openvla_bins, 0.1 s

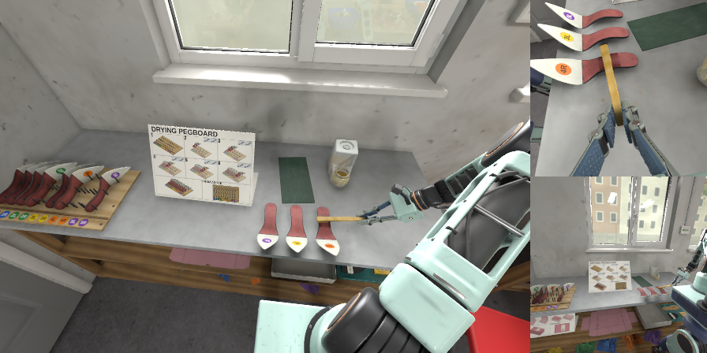R 368 159 811, -63 43 64, 5 -81 59, 13. Base. Head 6 49. Camera 762, 0 -66 -75

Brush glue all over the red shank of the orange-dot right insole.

140 129 128 128 131 128 17 128 128 128 128 128
